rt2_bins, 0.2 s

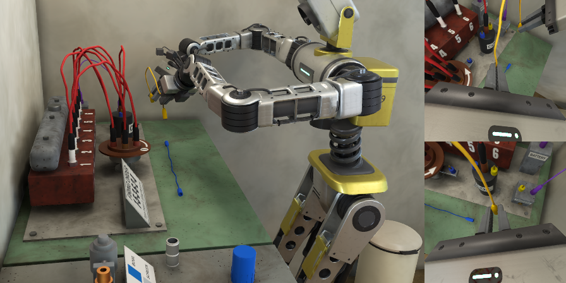R 518 -375 152, 60 19 -77, 50 -85 18, 12. L 493 -166 197, 40 -65 -64, -89 -46 -9, 2. Base. Camera 571 1270 608, -15 -92 -35, -99 14 4

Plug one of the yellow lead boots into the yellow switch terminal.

0 154 112 125 148 115 110 255 142 102 129 110 124 134 255 128 128 128
